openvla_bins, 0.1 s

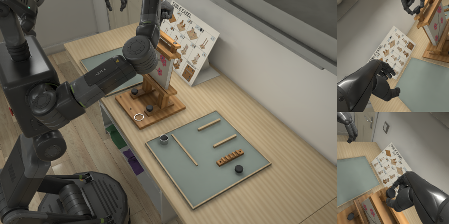R -47 -375 1316, -13 73 67, 44 -56 70, 16, tips 16 25 124, 15 68 125, 7 45 70, -10 42 61, -22 41 57. L -256 -508 1511, 0 71 70, -100 2 -2, 37, tips 15 -21 124, 21 -73 125, 4 -73 125, -12 -73 122, -27 -75 109. Base. Camera 1887, 0 -71 -70

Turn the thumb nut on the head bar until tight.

128 128 128 128 128 128 56 127 127 128 128 128 128 128 128 128 128 128 128 128 128 128 128 128 128 128 128 128 98 128 128 128 128 128 128 128 128 128 128 128 128 128 128 128 128 128 128
